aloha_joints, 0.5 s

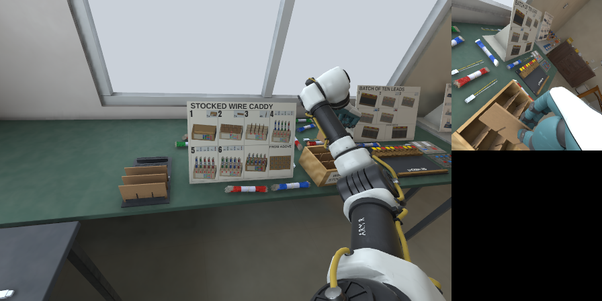R joints 38 72 68 17 -105 67, 316 -788 991, -11 -7 -99, -27 -96 10, 0, tips 15 40 124, 23 52 125, 6 52 125, -9 40 58, -20 38 54. Torso joints 231. Base. Head -40 32. Camera 130 -64 1338, 57 -55 -61, -64 -77 9
[0.666, 1.256, 1.189, 0.301, -1.825, 1.175, 0.00, 0.015, 0.040, 0.124, 0.023, 0.052, 0.125, 0.006, 0.052, 0.125, -0.009, 0.040, 0.058, -0.020, 0.038, 0.054, 0.231, 0.000, 0.000, 0.000, -0.700, 0.551]

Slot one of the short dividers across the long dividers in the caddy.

[0.597, 1.248, 1.112, 0.339, -1.779, 1.395, 0.00, 0.019, 0.071, 0.108, 0.020, 0.037, 0.118, 0.004, 0.039, 0.117, -0.010, 0.040, 0.057, -0.019, 0.038, 0.054, 0.231, 0.000, 0.000, 0.000, -0.698, 0.551]
